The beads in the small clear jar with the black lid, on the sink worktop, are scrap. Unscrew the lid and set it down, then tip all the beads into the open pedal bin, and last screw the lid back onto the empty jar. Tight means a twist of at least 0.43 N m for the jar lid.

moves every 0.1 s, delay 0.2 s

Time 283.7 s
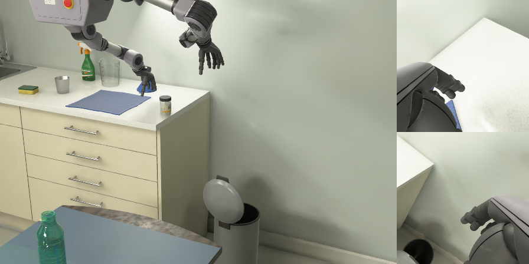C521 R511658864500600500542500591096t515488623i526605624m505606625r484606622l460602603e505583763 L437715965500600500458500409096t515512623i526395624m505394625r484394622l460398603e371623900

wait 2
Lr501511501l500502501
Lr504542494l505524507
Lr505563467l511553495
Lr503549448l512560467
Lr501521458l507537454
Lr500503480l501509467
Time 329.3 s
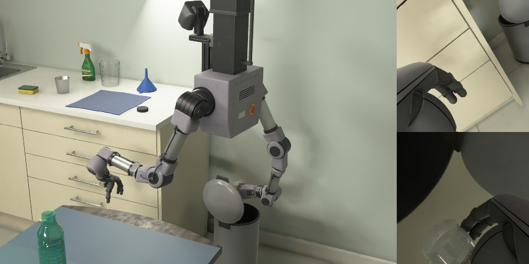C521 R558844939465512593408517464049t514513624i523578625m505577626r488543556l472540551e598756875 L404812856500600500458500409082t515502624i525405625m505405625r489460566l473462560e463759802

R501500500500500500500
hold
hold
hold
hold
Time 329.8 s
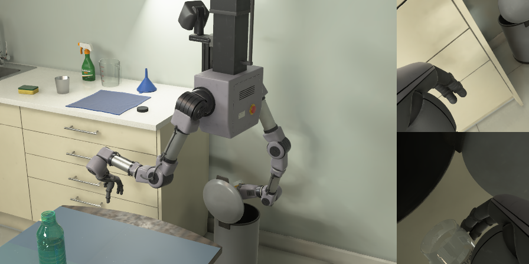C521 R558844939465512593409517463049t514513624i523578625m505577626r488543556l472540551e598756876 L404812856500600500458500409082t515502624i525405625m505405625r489460566l473462560e463759802

hold
hold
R500499502493502504500
R500498506485504508500
R501498510477505513500
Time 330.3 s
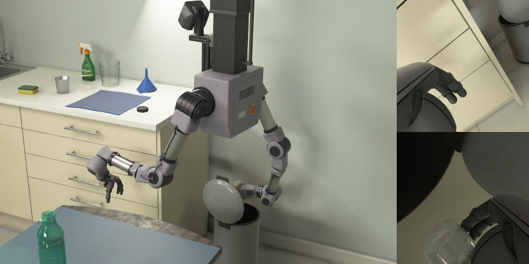C521 R558844939465513593408516463049t514513624i523578625m505577626r488543556l472540551e598756876 L404812856500600500458500409082t515502624i525405625m505405625r489460566l473462560e463759802

R502498513471507517500 L500500501
R503499515467509519500
R504501516467510520500
R506504515467510520500
R507506515467509520500
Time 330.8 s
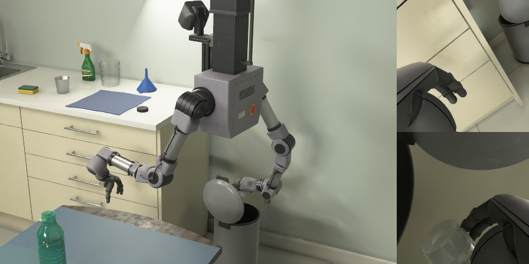C521 R559845945468549581406474478049t514513624i523578625m505577626r488543556l472540551e603753878 L403812856500600500458500409082t515502624i525405625m505405625r489460566l473462560e462759802

R508507513467510519500
R507508512467511519500
R507505509467511520500
R505500508467511520500
R505490507468511520500
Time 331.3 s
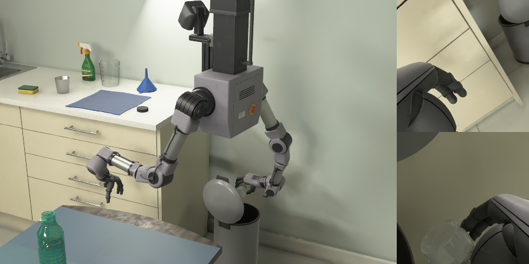C521 R563849951457577547421442523049t513513624i523578625m505577626r488543556l472540551e601755888 L404812856500600500458500409082t515502624i525405625m505405625r489460566l473462560e462759802

R505479506467512520500
R506468505467512520500
R505460505468511520500
R504455505469511520500
R503451505468512521500
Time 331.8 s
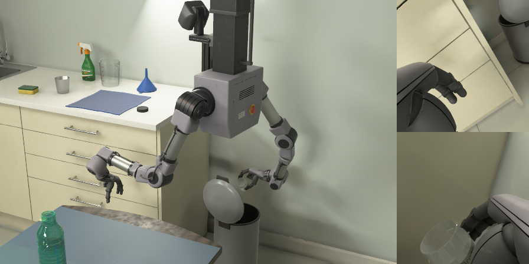C521 R565839953435575510452449572049t513513624i523578625m505577626r488543556l472540551e608750892 L404812856500600500458500409082t515502624i525405625m505405625r489460566l473462560e462759802

R502452505468512521500
R500455504469511521500
R498465503476509516500
R497475502483507512500
R498488500491503507500
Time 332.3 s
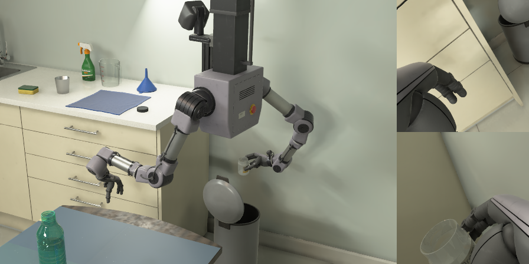C521 R565813955412546489482490598049t513513624i523578625m505577626r488543556l472540551e628731894 L404812856500600500458500409082t515502624i525405625m505405625r489460566l473462560e462759802

R499496499
hold
R500500500500500500500
hold
R500498501 L500498500
R500495500e500495500 L500495500e500496500
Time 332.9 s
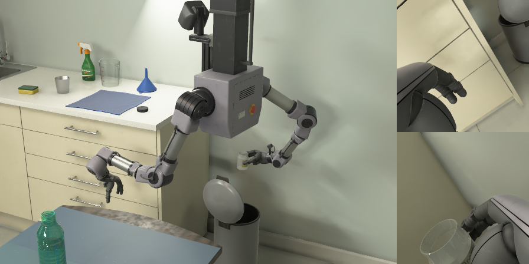C521 R564808955408537488487501599049t513513624i523578625m505577626r488543556l472540551e632725896 L403812856500600500458500409082t515502624i525405625m505405625r489460566l473462560e462759802

R500492500e499492499 L500492500e500491500
R500489500e499490499 L500490500e500488500
R499486500e500486500 L500486500e500486500
R500483500e500483500 L500483500e500483500
R500480500e500480500 L500480500e500480500
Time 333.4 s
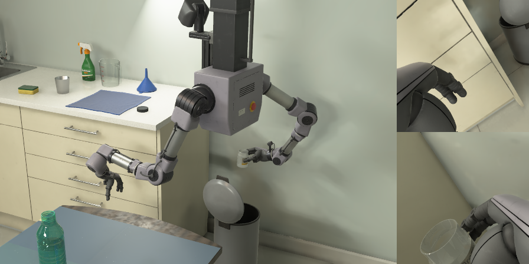C521 R564804955408537488487501599049t513513624i523578625m505577626r488543556l472540551e632722897 L403808856500600500458500409082t515502624i525405625m505405625r489460566l473462560e462756802

R500477500e501477501 L500477500e500479500
R500474500e503473503 L500474500e500479499
R500476500e502475502 L500476500e500479499
R500478500e501477501 L500478500e500479500
R500479500e500479500 L500480500e500479500
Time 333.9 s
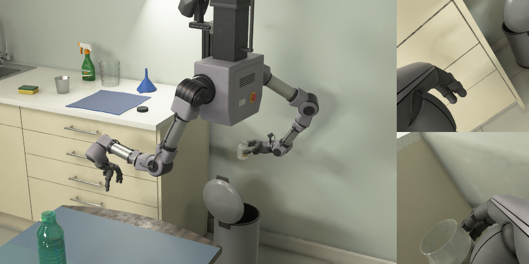C521 R564791955408537488487501599049t513513624i523578625m505577626r488543556l472540551e633710897 L403796856500600500458500409082t515502624i525405625m505405625r489460566l473462560e463746802

R500480500e500480500 L500480500e500479500
R500480500e500481499 L500480500e500480500
R500479500e500479500 L500479500e500479500
R500479500e500479500 L500479500e500479500
R500480500e499480499 L500480500e500479500
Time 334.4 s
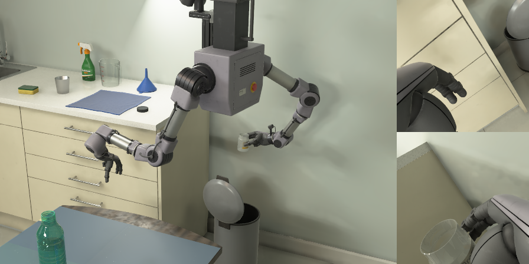C521 R564780955408537488487500599049t513513624i523578625m505577626r488543556l472540551e633698898 L404784856500600500458500409082t515502624i525405625m505405625r489460566l473462560e463734802

R500479500e500479500 L500479500e500479500
R500480500e500480500 L500480500e500480500
R500479500t507548484i498474494e501479501 L500479500e500480500
R500479500e500479500 L500479500e500480500
R500480500e500480500 L500480500e500480500
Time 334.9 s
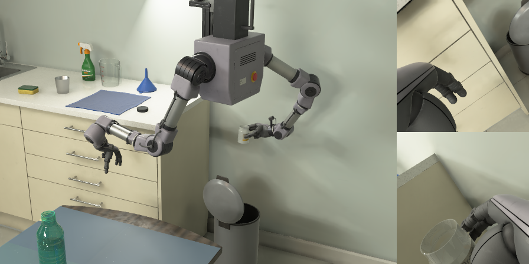C521 R564769955408537488487501599049t513513624i523578625m505577626r488543556l472540551e633687898 L404773856500600500458500409082t515502624i525405625m505405625r489460566l473462560e463723802

R500480500e499481500 L500481500e500480500
R500481500e499481499 L500481500e500480500
R500480500e499481499 L500480500e500479500
R500479500e500479500 L500479500e500479500
R500479500e500479500 L500479500e500479500
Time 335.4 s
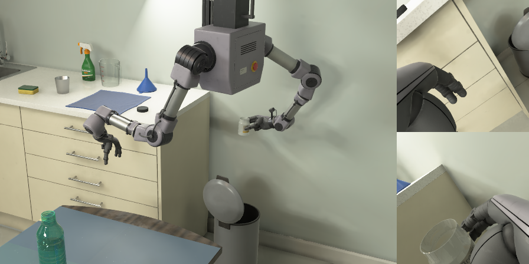C521 R564758955408537488487501599049t514513624i523578626m505577625r488543556l472540551e633676898 L404762856500600500458500409082t515502624i525405625m505405625r489460566l473462560e463712802

R500479500e500479500 L500479500e500479500
R500479500e500479500 L500479500e500480500
R500479500e500479500 L500479500e500479500
R500479501e500479500 L500479500e500479500
R500479500e500480500 L500480500e500479500
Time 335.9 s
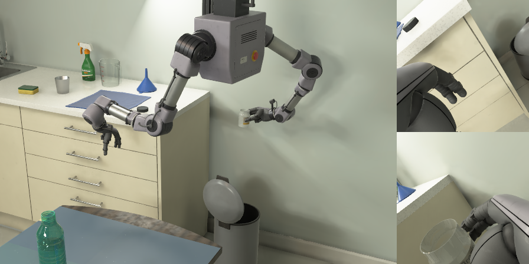C521 R564746955408537488487501599049t514513624i523578626m505577625r488543556l472540551e633664898 L404750856500600500458500409082t515502624i525405625m505405625r489460566l473462560e463700802

R500479500e500479500 L500479500e500479500
R500479500e500479500 L500479500e500479500
R500479500e500479500 L500479500e500479500
R500479500e500479500 L500479500e500479500
R500480500e499481499 L500480500e500480500
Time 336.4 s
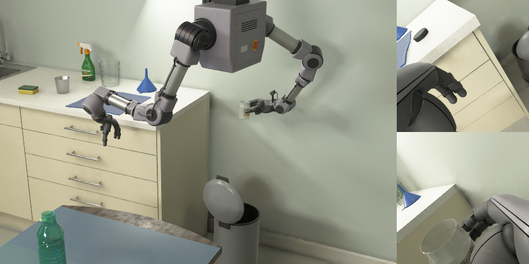C521 R564735955408537488487500599049t514513624i523578626m505577625r488543556l472540551e633653898 L404739856500600500458500409082t515502624i525405625m505405625r489460566l473462560e463689802

R500479500e500480500 L500479500e500479500
R500479500e500479500 L500479500e500479500
R500480500e500480500 L500480500e500479500
R500480500e500480500 L500480500e500480500
R500479500t505548484m500475492e500480500 L500480500e500479500
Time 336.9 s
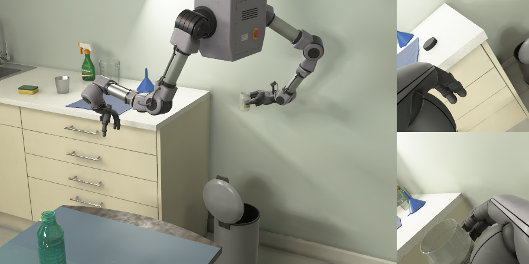C521 R564723955408537488487500599049t514513624i523578626m505577625r488543556l472540551e633642898 L404728856500600500458500409082t515502624i525405625m505405625r489460566l473462560e463678802

R500479500e500480500 L500480500e500479500
R500481500e499481499 L500480500e500479501
R500482500e498483498 L500481500e500479501
R500486500e496487496 L500486500e500480501
R500489500e498490498 L500489500e500485501
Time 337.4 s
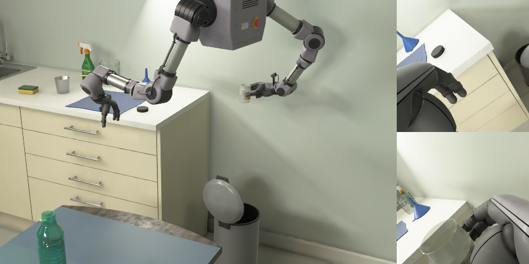C521 R564712955408537488487501599049t514513624i523578626m505577626r488543556l472540551e633631897 L404717856500600500458500409082t515502624i525405625m505405625r489460566l473462560e463666802

R500492500e499492499 L500492500e500491501
R500495500 L500495501
hold
L500499500
hold
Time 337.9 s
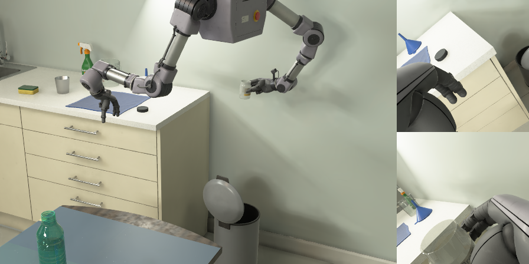C521 R564708955408537488487501599049t514513624i523578626m505577626r488543556l472540551e632626896 L404712856500600500458500409082t515502624i525405625m505405625r489460566l473462560e463659802

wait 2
B500502497
B500505491
B500509483
B500513476
B500518469
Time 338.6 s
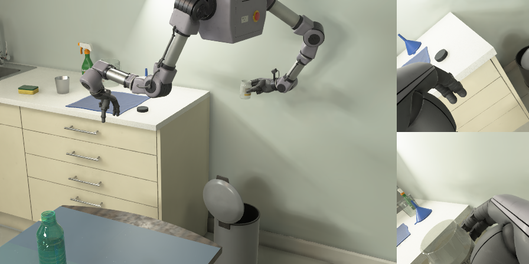C521 R565708954408537489488500599049t514513624i523578626m505577626r488543556l472540551e632626895 L403712857500600500457500410082t515502624i525405625m505405625r489460566l473462560e462659802

B500522462
B500525455
B500529448
B501532444
B501535438
